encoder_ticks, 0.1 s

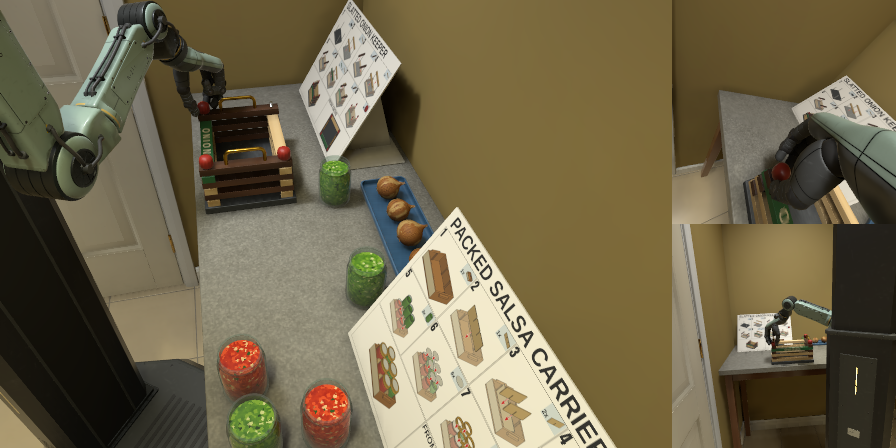R joints -104 4 107 -13 -76 21, -17 511 137, 0 0 -100, 14 99 0, 30, tips 19 31 149, 31 80 150, 8 81 150, -13 49 76. Torso joints 828. Base. Camera 674 -303 711, -28 68 -68, 91 40 2
868,2093,3266,1899,1178,2288,30,19,31,149,31,80,150,8,81,150,-13,49,76,828,0,0,2048

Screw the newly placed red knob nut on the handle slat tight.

921,2088,3270,2031,1211,2077,29,19,32,149,31,80,150,8,81,150,-13,48,78,828,0,0,2048
